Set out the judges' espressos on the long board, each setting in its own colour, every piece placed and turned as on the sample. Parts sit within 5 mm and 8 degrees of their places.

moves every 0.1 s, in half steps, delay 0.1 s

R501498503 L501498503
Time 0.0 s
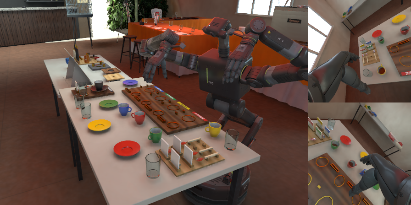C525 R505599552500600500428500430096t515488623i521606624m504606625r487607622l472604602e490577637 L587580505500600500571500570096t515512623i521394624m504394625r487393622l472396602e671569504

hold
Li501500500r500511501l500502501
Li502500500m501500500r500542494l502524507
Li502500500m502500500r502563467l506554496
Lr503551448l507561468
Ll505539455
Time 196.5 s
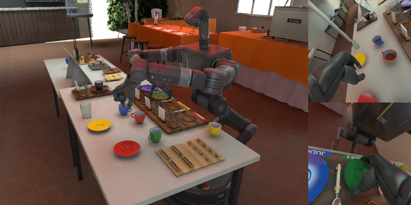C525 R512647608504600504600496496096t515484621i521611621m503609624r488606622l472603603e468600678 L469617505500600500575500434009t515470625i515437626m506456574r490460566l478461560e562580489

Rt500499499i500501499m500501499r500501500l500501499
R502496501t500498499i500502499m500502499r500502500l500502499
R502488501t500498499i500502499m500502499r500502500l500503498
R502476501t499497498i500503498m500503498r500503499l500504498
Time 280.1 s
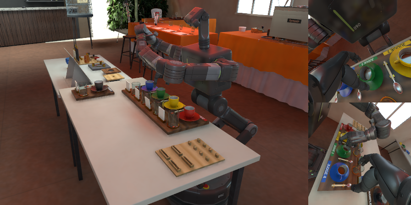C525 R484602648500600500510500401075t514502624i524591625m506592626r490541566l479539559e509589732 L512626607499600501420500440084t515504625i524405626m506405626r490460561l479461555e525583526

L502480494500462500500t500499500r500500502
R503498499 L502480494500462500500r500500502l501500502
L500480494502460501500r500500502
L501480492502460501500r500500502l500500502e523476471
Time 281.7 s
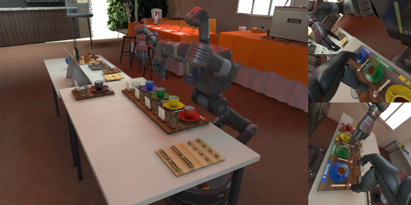C525 R484602648500600500510500401075t514502624i524591625m506592626r490541566l479539559e509589732 L512612600500600500521500402086t515504625i524402625m506402625r490460566l479461560e548557506

L503482488500460500500
L502482490500462500500
L502482490500462500500e539442516
L501482487500462500500
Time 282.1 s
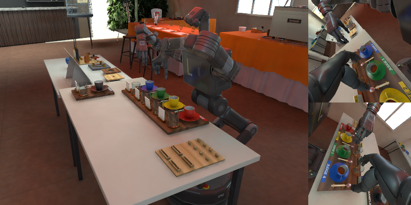C525 R484602648500600500510500401075t514502624i524591625m506592626r490541566l479539559e509589732 L512608598500600500552500414086t515504625i524402625m506402625r490460566l479461560e555547507

L501480487500464500500
L501480487500466500500
L501482487500474500500
L502484490500484500500
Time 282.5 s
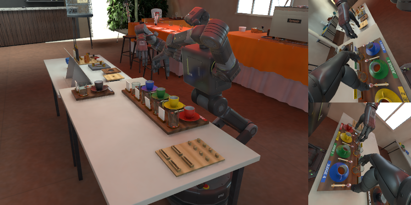C525 R484602648500600500510500401075t514502624i524591625m506592626r490541566l479539559e509589732 L512604595500600500572500430086t515504625i524402625m506402625r490460566l479461560e563537510

L500490494
hold
L501498498
hold
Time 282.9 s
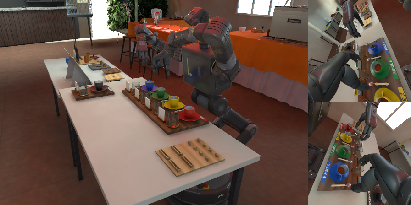C525 R484602648500600500510500401075t514502624i524591625m506592626r490541566l479539559e509589732 L511602595500600500575500434086t515504625i524402625m506402625r490460566l479461560e566535511

hold
hold
hold
hold
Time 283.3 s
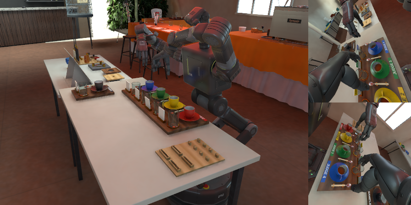C525 R484602648500600500510500401075t514502624i524591625m506592626r490541566l479539559e509589732 L511602595500600500575500433086t515504625i524402625m506402625r490460566l479461560e566535511

hold
hold
hold
hold
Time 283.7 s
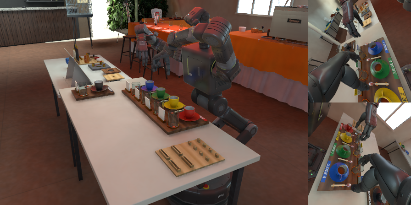C525 R484602648500600500510500401075t514502624i524591625m506592626r490541566l479539559e509589732 L511602595500600500575500433086t515504625i524402625m506402625r490460566l479461560e566535511

hold
hold
hold
hold
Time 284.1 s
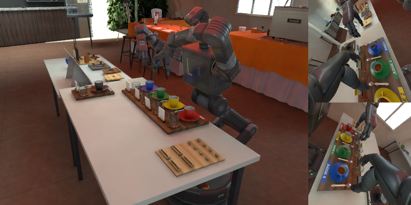C525 R484602648500600500510500401075t514502624i524591625m506592626r490541566l479539559e509589732 L511602595500600500575500433086t515504625i524402625m506402625r490460566l479461560e566535511

hold
hold
hold
hold
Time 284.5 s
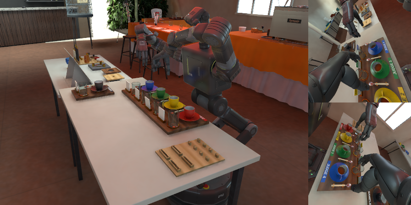C525 R484602648500600500510500401075t514502624i524591625m506592626r490541566l479539559e509589732 L511602595500600500575500433086t515504625i524402625m506402625r490460566l479461560e566535511

done
